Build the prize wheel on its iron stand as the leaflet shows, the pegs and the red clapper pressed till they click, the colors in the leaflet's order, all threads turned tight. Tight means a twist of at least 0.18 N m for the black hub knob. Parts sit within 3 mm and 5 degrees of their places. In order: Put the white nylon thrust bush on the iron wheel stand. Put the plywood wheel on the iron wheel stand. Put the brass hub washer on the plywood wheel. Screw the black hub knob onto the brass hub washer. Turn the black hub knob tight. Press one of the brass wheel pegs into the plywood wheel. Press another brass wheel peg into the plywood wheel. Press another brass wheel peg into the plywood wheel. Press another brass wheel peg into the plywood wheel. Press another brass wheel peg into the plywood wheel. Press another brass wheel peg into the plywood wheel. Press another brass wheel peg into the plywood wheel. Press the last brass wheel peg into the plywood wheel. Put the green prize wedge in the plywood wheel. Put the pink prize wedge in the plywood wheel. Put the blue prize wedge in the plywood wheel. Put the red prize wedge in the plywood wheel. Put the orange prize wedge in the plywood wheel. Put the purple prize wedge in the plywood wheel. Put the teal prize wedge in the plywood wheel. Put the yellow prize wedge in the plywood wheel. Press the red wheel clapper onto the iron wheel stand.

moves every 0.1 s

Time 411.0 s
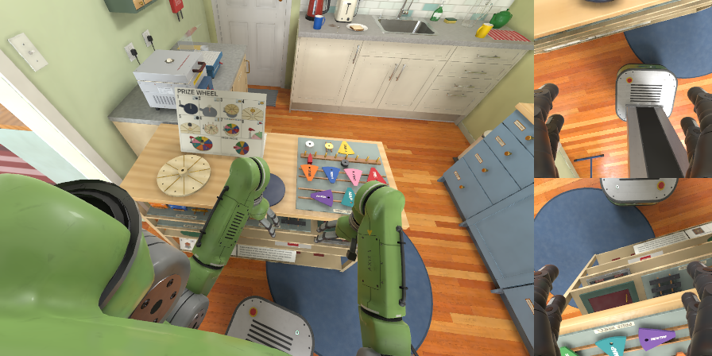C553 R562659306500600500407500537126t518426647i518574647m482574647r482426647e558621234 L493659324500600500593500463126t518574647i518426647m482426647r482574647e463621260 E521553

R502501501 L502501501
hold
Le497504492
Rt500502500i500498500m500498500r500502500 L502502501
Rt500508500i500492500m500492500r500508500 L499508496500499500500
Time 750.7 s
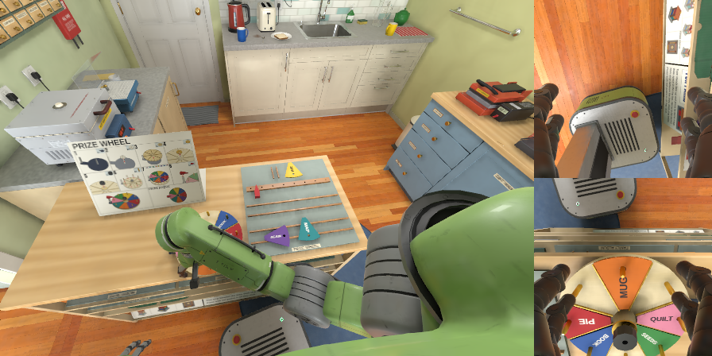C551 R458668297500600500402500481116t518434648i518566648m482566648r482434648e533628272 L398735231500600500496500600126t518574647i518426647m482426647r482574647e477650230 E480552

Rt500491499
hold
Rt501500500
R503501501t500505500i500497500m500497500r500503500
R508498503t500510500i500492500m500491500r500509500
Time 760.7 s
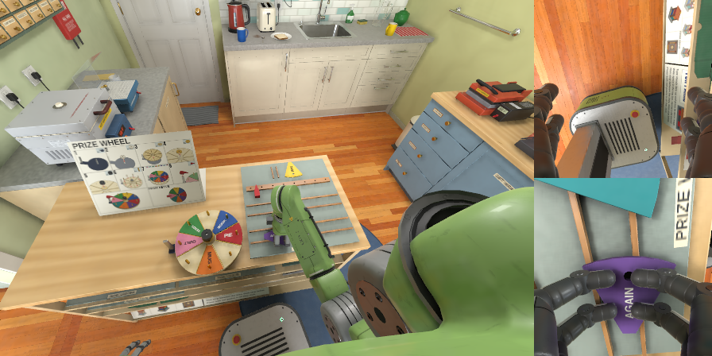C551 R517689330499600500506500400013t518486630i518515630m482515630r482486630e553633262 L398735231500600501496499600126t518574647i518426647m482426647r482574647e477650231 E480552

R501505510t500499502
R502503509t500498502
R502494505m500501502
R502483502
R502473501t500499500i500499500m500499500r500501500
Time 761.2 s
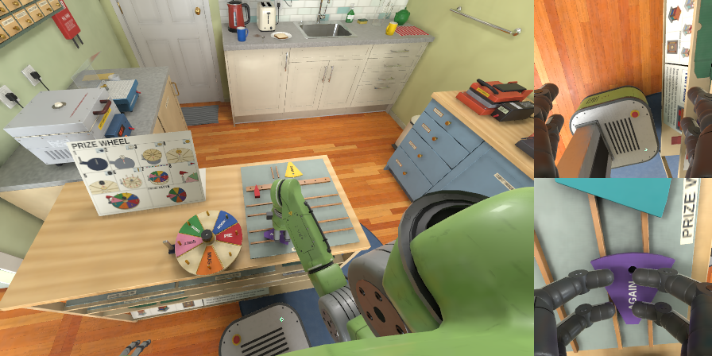C551 R517684333499600500506500400016t518484632i518517632m482516632r482484631e552632263 L398735230500600500496500600126t518574647i518426647m482426647r482574647e477650230 E480552

R502469501t500500499
R501471500i500499499
R501478500t500501499i500499499
R502488501
hold
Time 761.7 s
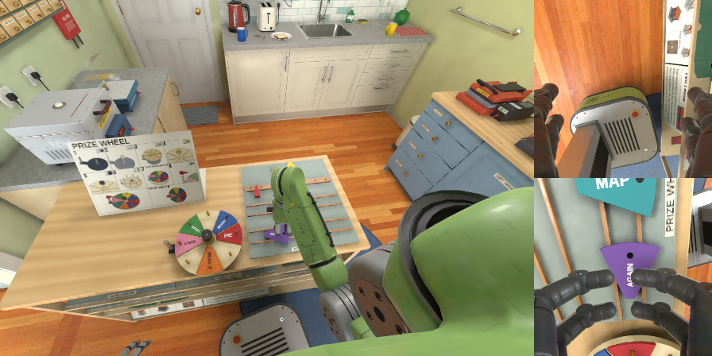C551 R517673333499600500506500400014t518485631i518515631m482515631r482485631e552627265 L398735231500600500496500600126t518574647i518426647m482426647r482574647e477650230 E480552

hold
hold
R501496500
R501490500
R502489500
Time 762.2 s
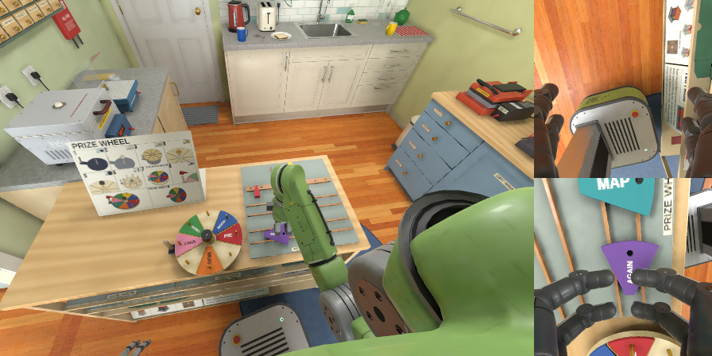C551 R517670333499600500506500400014t518485631i518515631m482515631r482485631e552625265 L398735231500600500496500600126t518574647i518426647m482426647r482574647e477650230 E480552

R502491501
R502496501
R502499501
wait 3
Rt500493506i500507506m500507506r500493506
Rt500478515i500524516m500525516r500475516
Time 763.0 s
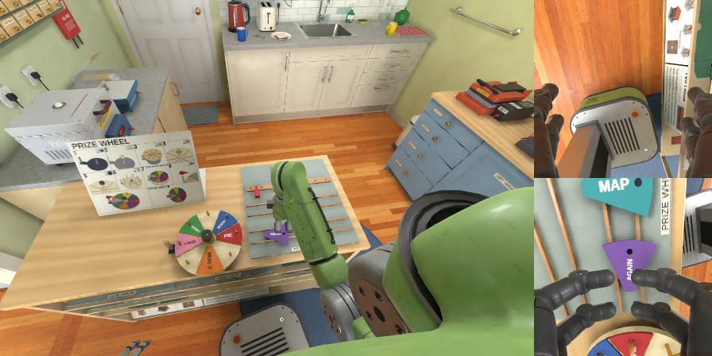C551 R517668333499600500506500400016t518484632i518516632m482516632r482484632e552624265 L398735231500600500496500600126t518574647i518426647m482426647r482574647e477650230 E480552

Rt500458517i500540517m500540517r500460517
Rt500454511i500547511m500547510r500453511
Rt500466503i500534502r500467502
Rt500483499
Rt500490498i500511498m500511498r500489498
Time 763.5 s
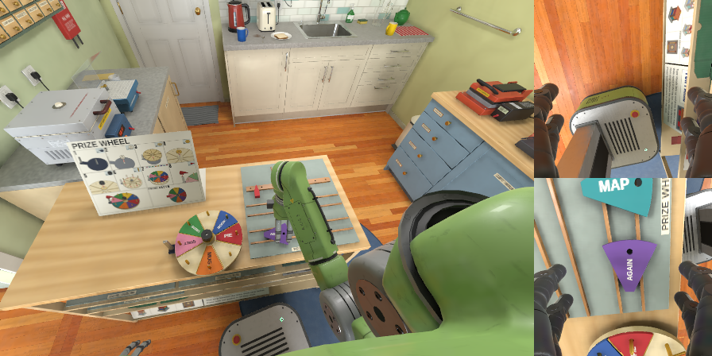C551 R517668333499600500506500400117t518433648i518566648m482566648r482434649e552624265 L398735231500600500496500600126t518574647i518426647m482426647r482574647e477650230 E480552

hold
Ri500504499r500495499
hold
R504505501t500508500i500495500m500495500r500505500
R508514501t500513500i500490500m500489500r500511500
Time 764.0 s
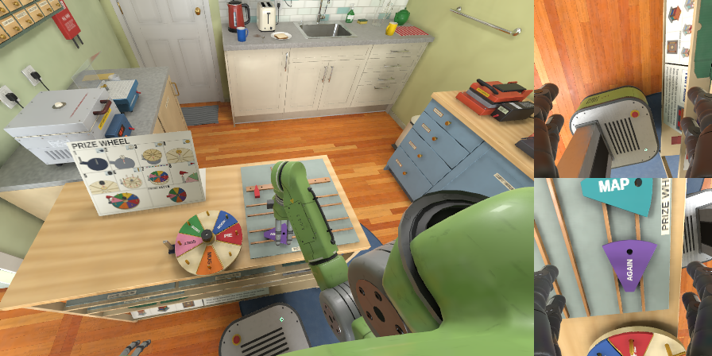C551 R518668333499600500506500400126t518427647i518573647m482573647r482427647e552624265 L398735231500600500496500600126t518574647i518426647m482426647r482574647e477650230 E480552

R511519500i500488500m500489500r500511500
R512519498t500509499i500489499m500490499r500510499
R511515497t500506499i500496499m500491499r500508499
Rt500505500i500496500m500496500r500504500
Rt500499500
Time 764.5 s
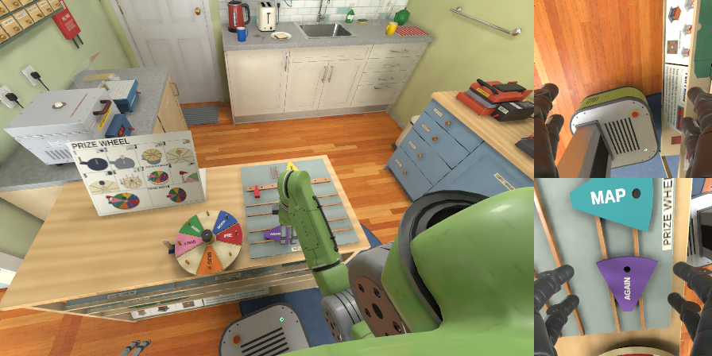C551 R522675332499600500506500400100t518443646i518559646m482557646r482442647e553628262 L398735231500600500496500600126t518574647i518426647m482426647r482574647e477650230 E480552

Rt500498501i500489501m500493501r500508501
Rt500499500i500498500m500498500r500502500
Rt500501500i500498500m500498500r500502500
R502503501i500503499m500502499r500498499
R502511501t500502500i500502500
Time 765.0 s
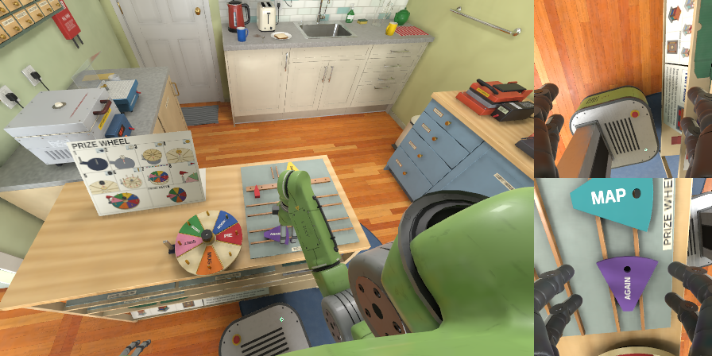C551 R522675332499600500506500400096t518442647i518554647m482555647r482445647e553628262 L398735231500600500496500600126t518574647i518426647m482426647r482574647e477650230 E480552

R502521502
R501525501i500501500r500499500
R501524501e501505500
R502519500e501502500
R502514500
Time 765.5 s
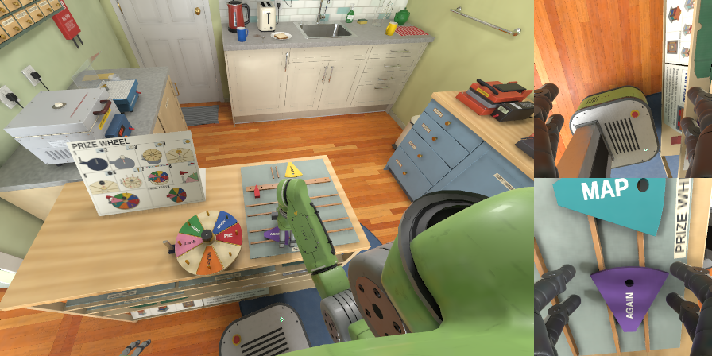C551 R522686332499600500506500400096t518444647i518556647m482556646r482444646e553631262 L398735230500600500496500600126t518574647i518426647m482426647r482574647e477650230 E480552

R502508501
hold
hold
Rt500502500i500498500m500497500r500503500
Rt500508500i500492500m500491500r500508500
Rt500512500i500488500m500487500r500512500
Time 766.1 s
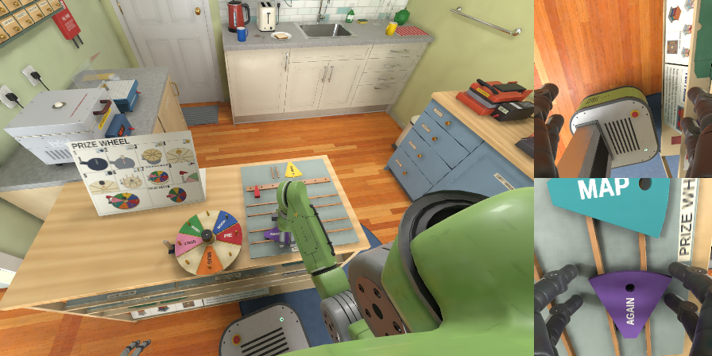C551 R522688332499600500506500400088t518448647i518552647m482551646r482448646e553632262 L398735231500600500496500600126t518574647i518426647m482426647r482574647e477650230 E480552

Ri500488500m500487500r500512500
Rt500506500i500488500m500487500r500512500
Rt500504500i500488500m500487500r500512500
Rt500504500i500488500m500488500r500512500
Rt500506500i500488500m500501500r500499500
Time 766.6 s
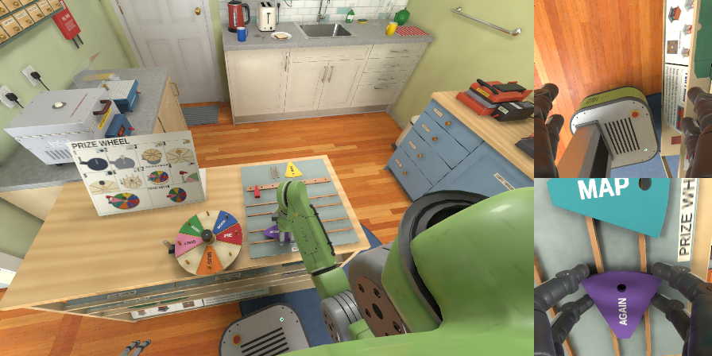C551 R522688332499600500506500400061t518459647i518536647m482537647r482460647e553632262 L398735231500600500496500600126t518574647i518426647m482426647r482574647e477650230 E480552

Rt500509500i500489500
Rt500512500i500495500m500502500
Rt500512500i500494500
Rt500502499i500493498m500492499r500508499
Rt500505498i500484496m500483498r500516498
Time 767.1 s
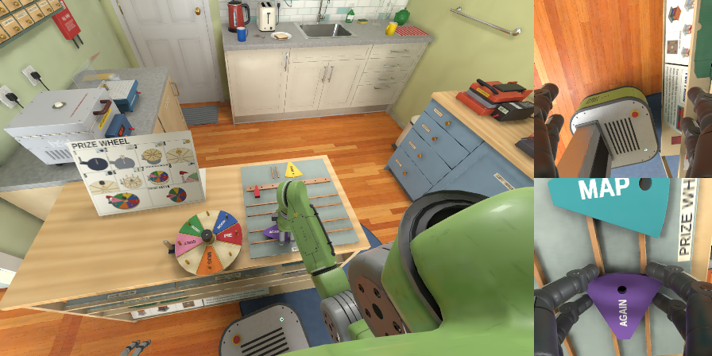C551 R522687332499600500506500400046t518468647i518530647m482539646r482459646e553632262 L398735231500600500496500600126t518574647i518426647m482426647r482574647e477650230 E480552

Rt500500499i500490497m500489499r500510499
Rt500502499i500491498m500490499r500511499
Rt500503499i500491498m500489499r500513499
Rt500505499i500490498m500488498r500514499
Rt500505499i500489497m500486498r500516498
Rt500506499i500487497m500484497r500517498
Rt500506499i500486497m500483497r500519498
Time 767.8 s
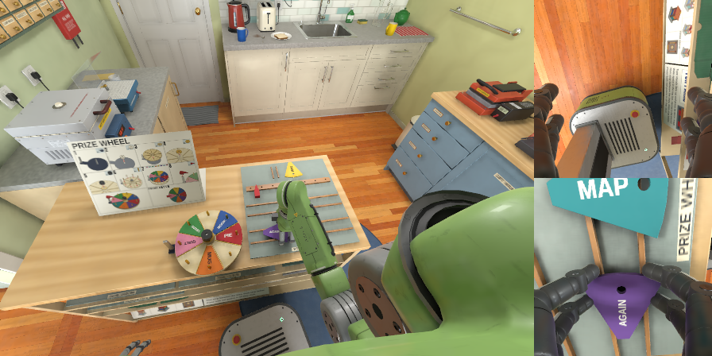C551 R522687332499600500506500400042t519469646i518527646m482537646r482459646e553632262 L398735231500600500496500600126t518574647i518426647m482426647r482574647e477650230 E480552

R501499501t500507499i500486497m500481497r500520497
R501494501t500507498i500484495m500480496
R500482502t500506498i500484495m500479496r500522496
R498471502500500500500
R491464496500502500500i500492498
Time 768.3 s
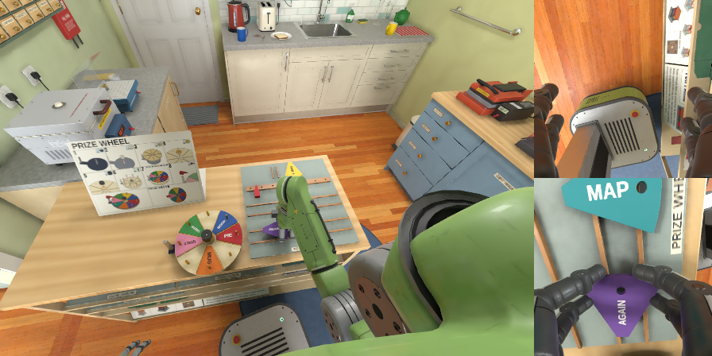C551 R521682332499600500506501400026t519476644i518517643m482537646r482459646e553629262 L398735230500600500496500600126t518574647i518426647m482426647r482574647e477650230 E480552

R481460490500505500500
R470466483499512500500
R462476478499520500500
R457488476499524500500
R454494475499525501500
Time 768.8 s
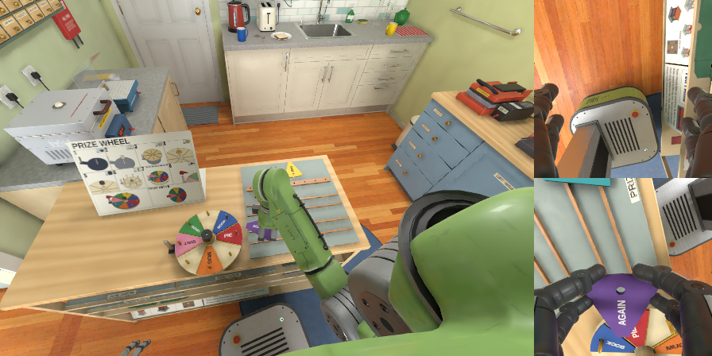C551 R504664324500600501481501402026t519476644i518517644m482537646r482459646e552625264 L398735231500600500496500600126t518574647i518426647m482426647r482574647e477650230 E480552

R453499475499525501500e482500516
R453502474499525501500e478497516
R455505475499520501500e474497515
R458507476499513501500e470500514
R469510482500507502500
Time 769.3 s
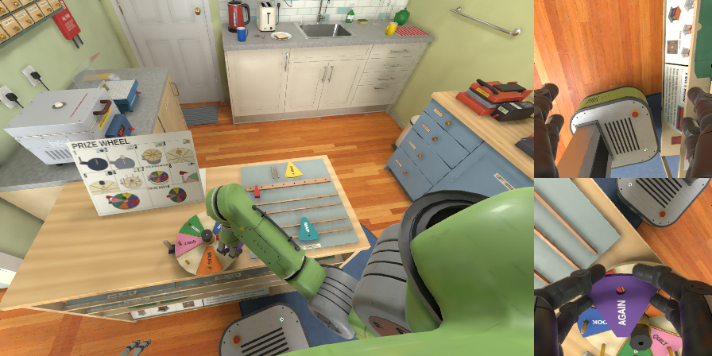C551 R480665311501600501446501416026t519476644i518517644m482537646r482459646e545625269 L398735231500600500496500600126t518574647i518426647m482426647r482574647e477650230 E480552

R482513489
R493510495
R499505499499500501500
hold
R502502500
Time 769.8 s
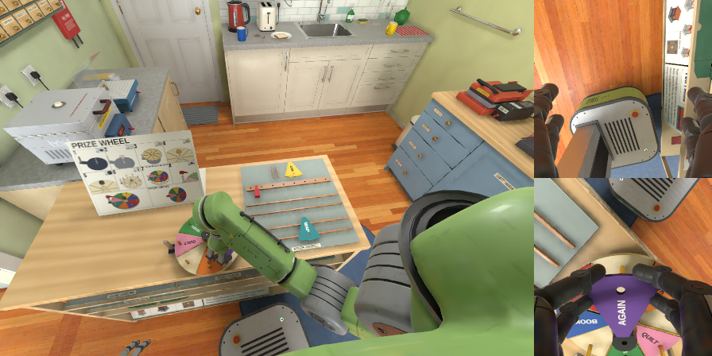C551 R474668308500600500444500417026t519476644i518517644m482537646r482459646e543628270 L398734231500600500496500600126t518574647i518426647m482426647r482574647e478650230 E480552

R502503500 Le479498502
R503508499502500502500
R504514498504500505500
R504518498504499504500
R503515500
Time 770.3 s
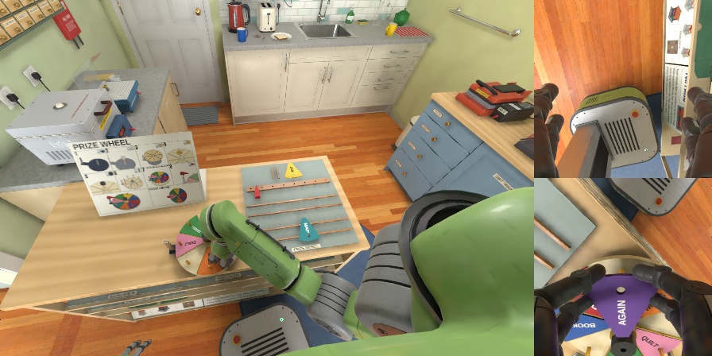C551 R475674307495600504444501417026t519476644i518517644m482537646r482459646e547633268 L398736231500600500496500600126t518574647i518426647m482426647r482574647e477650230 E480552

R502514501
R502515501
R502514500
R502511500
R502507501t500497501i500500499m500486498r500517498
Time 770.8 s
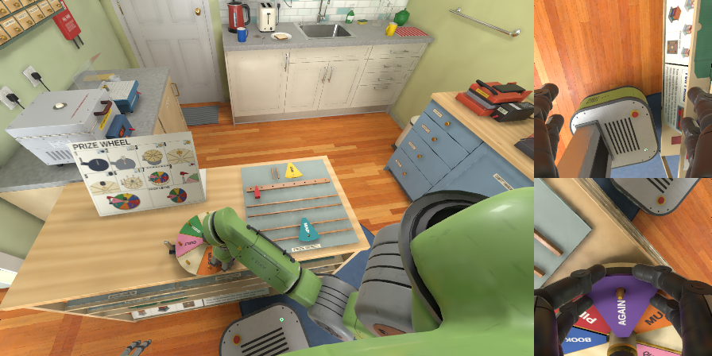C551 R475680307495600505445501417026t519476644i518517644m482537646r482459646e548635267 L398736231500600500496500600126t518574647i518426647m482426647r482574647e477651230 E480552

Rt500487503i500515503m500499500r500505500
R503502500t500479502i500527503m500509500r500496500
Rt499479501i500529502m500510500r500494500
Ri500526500m500510500r500493500
Rt500495500i500512499m500508500r500496500
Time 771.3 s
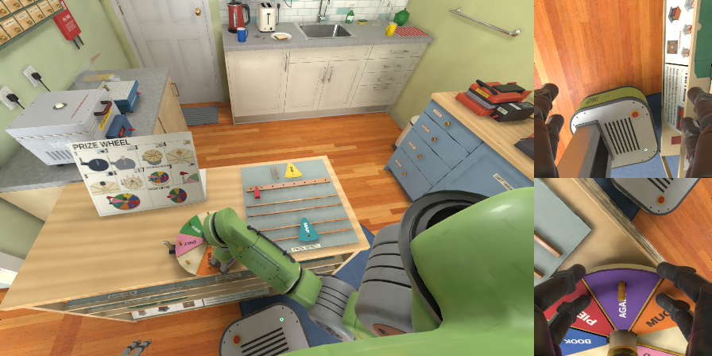C551 R475681307495600505445501417071t519455646i518542647m482544647r482455647e548636267 L398736231500600500496500600126t518574647i518426647m482426647r482574647e477651230 E480552

Ri500502500m500506500r500499500
Rt500501500
Rt500501500m500502500
Ri500498500
Rm500499500
hold
R502501501
R502494501m500498500
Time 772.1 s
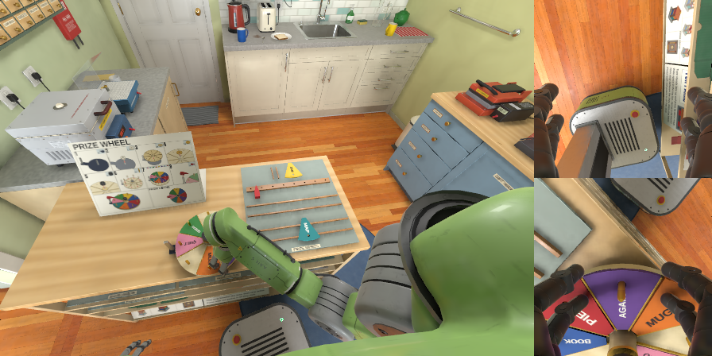C551 R475680307495600505445501417078t518453646i518547646m482550646r482453647e548636267 L398736231500600500496500600126t518574647i518426647m482426647r482574647e477651230 E480552

R502486501
R502476500499501499500m500498500
R502470500498500498500
R501473501497500497500
R501480501497500497500m500499500
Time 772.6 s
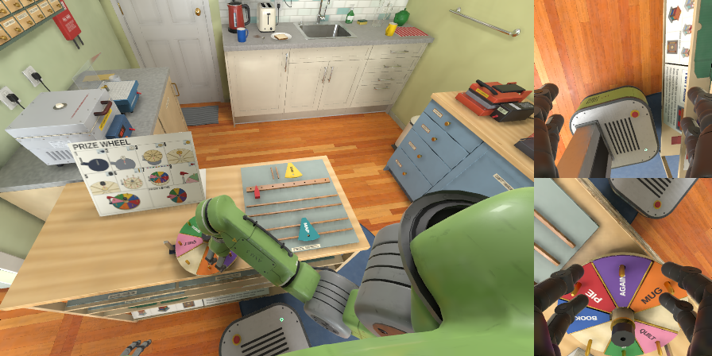C551 R475668307497600503445501417078t519453646i518547646m482548646r482453647e545630269 L398736231500600500496500600126t518574647i518426647m482426647r482574647e477651230 E480552

R502490501497500498500
hold
hold
hold
hold
B500500507
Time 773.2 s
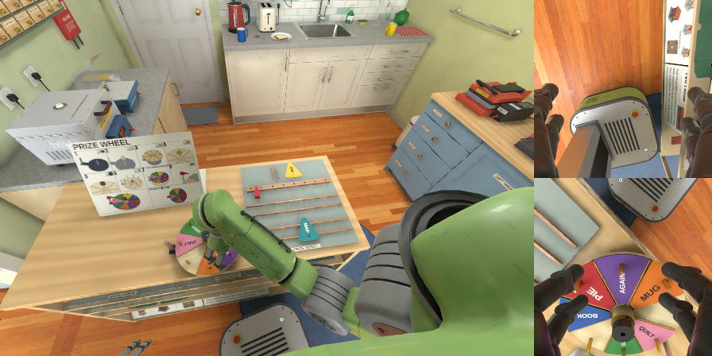C551 R475665307499600500444500417078t519453646i518547646m482547646r482453647e543627270 L398736231500600500496500600126t518574647i518426647m482426647r482574647e477651230 E480552

B499501520
B498503535
B496504548
R501501499 B496504560
B495504569
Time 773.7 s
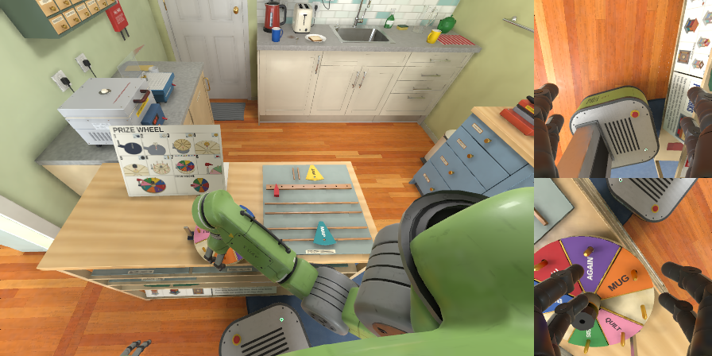C551 R475665307499600500445500417078t519453646i518547646m482547646r482453647e544627269 L398736230500600500496500600126t518574647i518426647m482426647r482574647e478651231 E480552

B495505574
B495505576
B495504574
B495504568
B496504559
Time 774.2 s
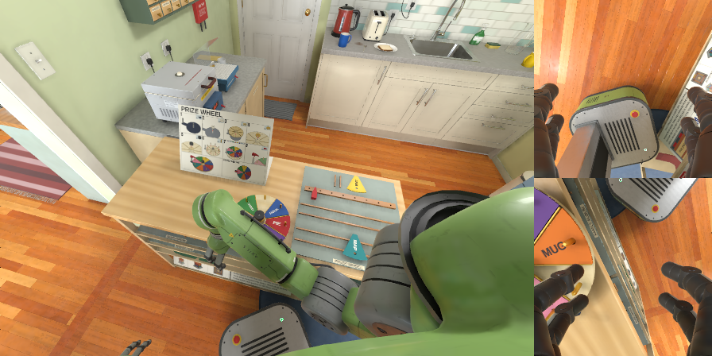C551 R475665307499600500444500417078t519453646i518547646m482547646r482453647e544627270 L398736231500600501496499600126t518574647i518426647m482426647r482574647e478651231 E480552

B497503548
R502502501500500500500 B498502535
B499501519
hold
hold
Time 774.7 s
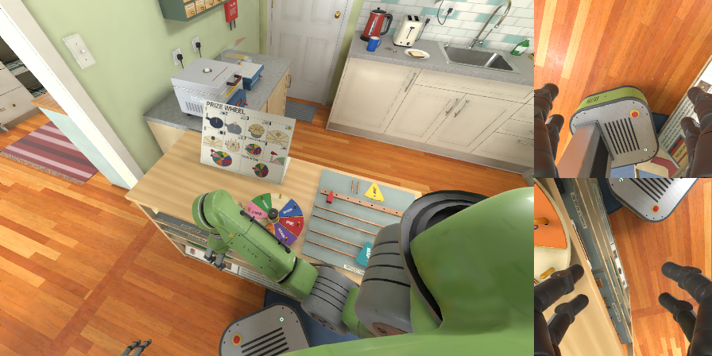C551 R475665308499600500444500417078t519453646i518547646m482547646r482453647e543627270 L399736231500600501496499600126t518574647i518426647m482426647r482574647e478650230 E480552

R503501501
hold
hold
hold
R513500499500501500500t500499500i500501500m500501500r500499500 L501499500
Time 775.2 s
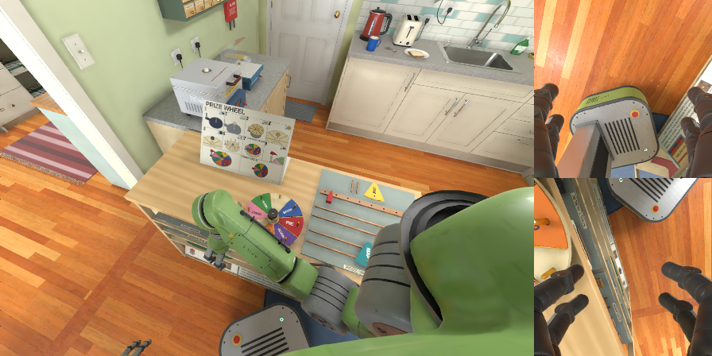C551 R475665307499600500444500417078t519453646i518547646m482547646r482453647e543627270 L398736231500600500496500600126t518574647i518426647m482426647r482574647e477651230 E480552

R527500499500502500500e507492495 Le482503502
R542502499500504500500e518493489 L502500500
R552503500500505500500t500499500e522496485
R557502506500508500500e521497484
R555503514500510499500e513496487
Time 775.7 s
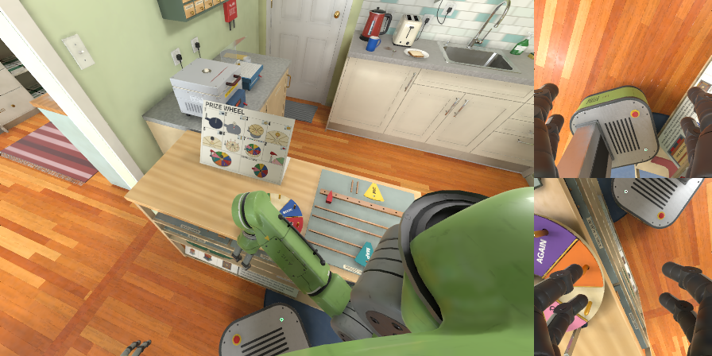C551 R497665308498600501436499423080t518452646i518548646m482548646r482452647e556626260 L398736230500600500496500600126t518574647i518426647m482426647r482574647e477651230 E480552

R541503530499512499500e495496502
R527503546499513499500e480497520
R517502556500513499500e473497534
R514502559500513498500e474497539
R518502556500514499500e478497539
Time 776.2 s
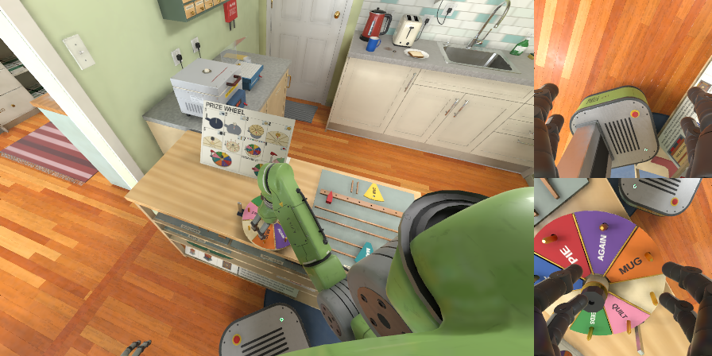C551 R510666332499600499421499439080t518452646i518548646m482548646r482452647e551625266 L398736230500600500496500600126t518574647i518426647m482426647r482574647e477651230 E480552

R526501552501514499500e484497535
R536501544501514499500e491497526
R545500536501514499500e497496519
R551500526501514500500e502497509
R555501517501514500500e504498502
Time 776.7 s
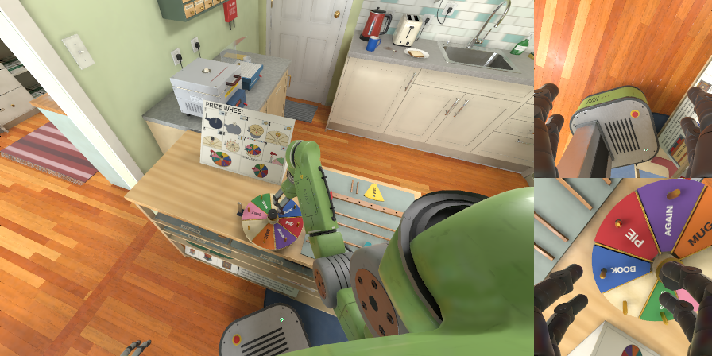C551 R530665350499600500408499461080t518452646i518548646m482548646r482452647e549624279 L398736230500600500496500600126t518574647i518426647m482426647r482574647e477651230 E480552

R557502509501514499500e505498497
R558502505500514499500e505497495
R559501501500513499500e505496494
R559502498500513499500e505496493 Le481503502
R558502495500514499500
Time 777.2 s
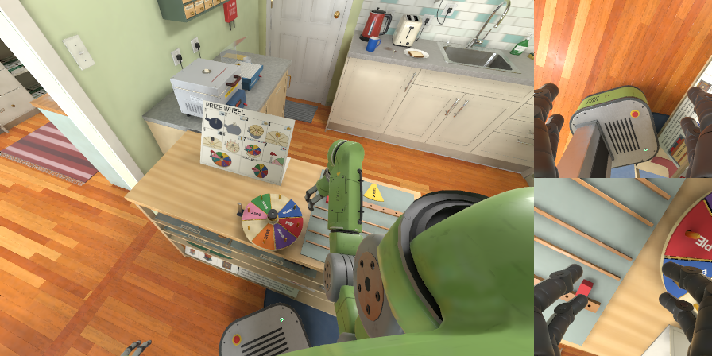C551 R560666351499600501401499485080t518452646i518548646m482548646r482452647e554624279 L398736230500600500496500600126t518574647i518426647m482426647r482574647e477651230 E480552

R558502493499514499500
R557502491499514499500
R557502488500514499500
R555503484500514498500
R554503480499514499500
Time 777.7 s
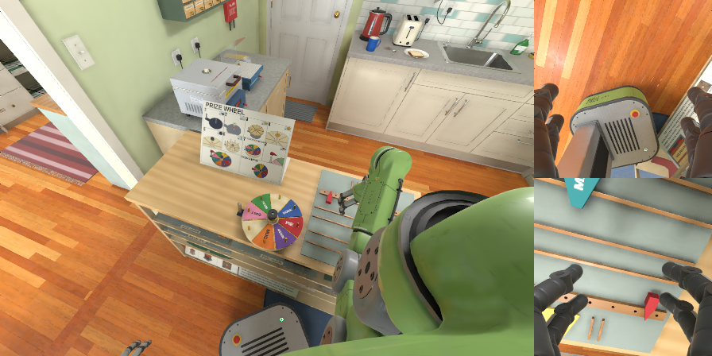C551 R588666344499600501400499510080t518452646i518548646m482548646r482452647e559624279 L398736230500600500496500600126t518574647i518426647m482426647r482574647e477651230 E480552

R552503476499513499500
R549503472500513499500
R541507464499511499500
R530510457499509499500
R511515454499508499500
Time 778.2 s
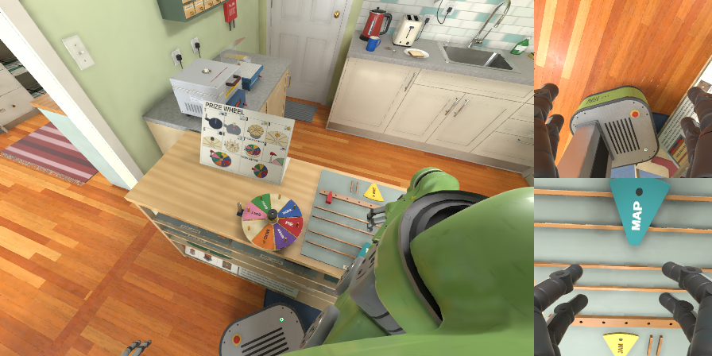C551 R608668325500600501405499530080t518452646i518548646m482548646r482452647e562625274 L398736230500600500496500600126t518574647i518426647m482426647r482574647e476651230 E480552

R491519454499506499500
R476521457
R471519463499502500500
R475516473
R483512483e467502468
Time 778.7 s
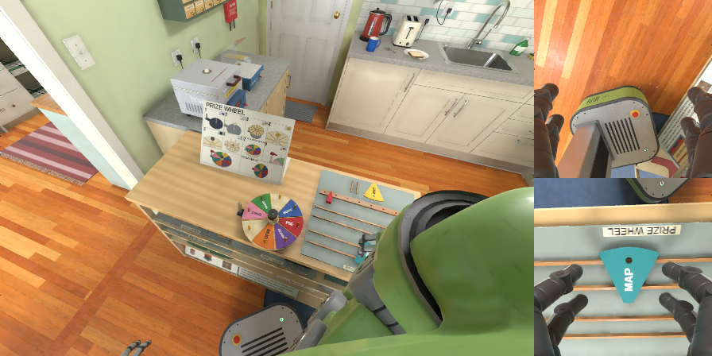C551 R596676306501600501406500535080t518452646i518548646m482548646r482452647e546628259 L398736231500600500496500600126t518574647i518426647m482426647r482574647e477651230 E480552

R492508492e477501477
Re484499483
hold
hold
R501503501
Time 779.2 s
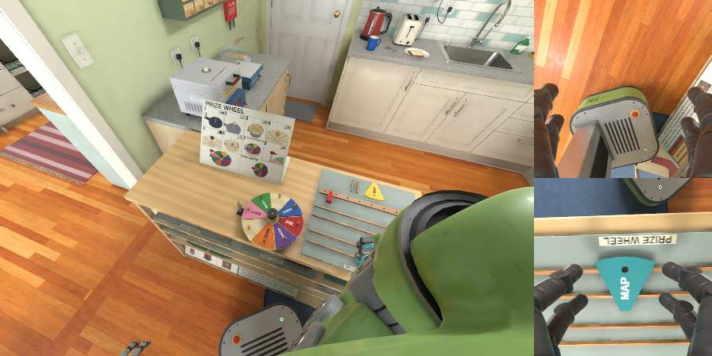C551 R595675304500600500406500535080t518452646i518548646m482548646r482452647e543629256 L398735230500600500496500600126t518574647i518426647m482426647r482574647e477650230 E480552

hold
hold
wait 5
R502503501
R502504502
hold
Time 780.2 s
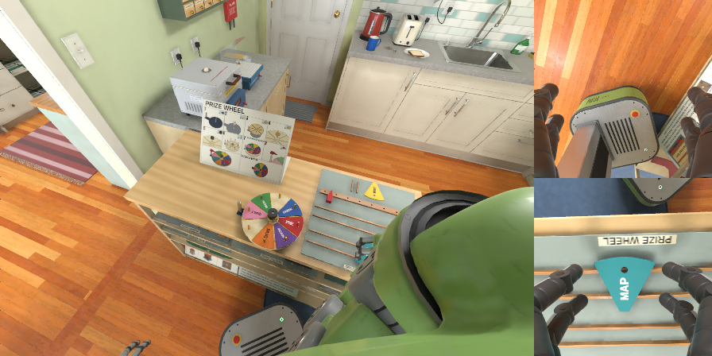C551 R595676305500600500406500535080t518452646i518548646m482548646r482452647e543629257 L398735230500600500496500600126t518574647i518426647m482426647r482574647e477650230 E480552

hold
hold
R501513501
R500523501e485511483 Le482502502
R500526502
R501524502
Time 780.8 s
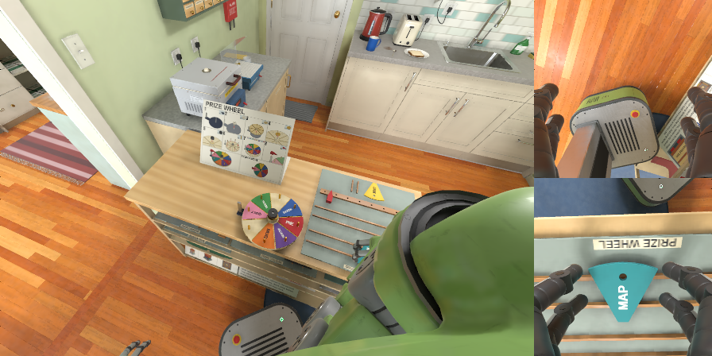C551 R594683305500600500406500535080t518452646i518548646m482548646r482452647e543634256 L398735230500600500496500600126t518574647i518426647m482426647r482574647e477651230 E480552

R502520501
R502514500
R501509500
hold
hold
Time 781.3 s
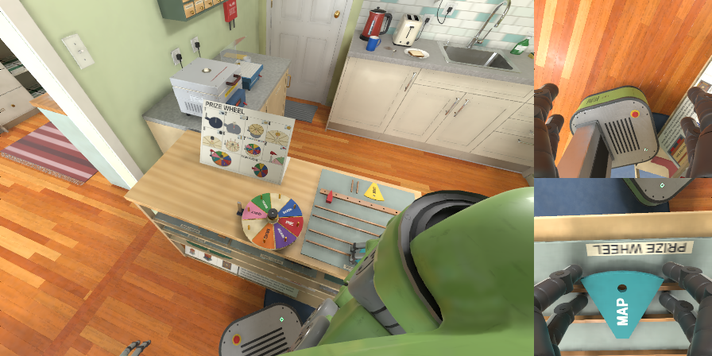C551 R594688305500600500406500535080t518452646i518548646m482548646r482452647e543636256 L398735230500600500496500600126t518574647i518426647m482426647r482574647e477651230 E480552

Rt500503500i500497500m500497500r500503500
Rt500509500i500491500m500491500r500508500
Rt500512500i500488500m500488500r500512500
Rt500511500i500488500m500488500r500512500
Rt500511500i500488500m500488500r500512500
Rt500511500i500488500m500501500r500499500
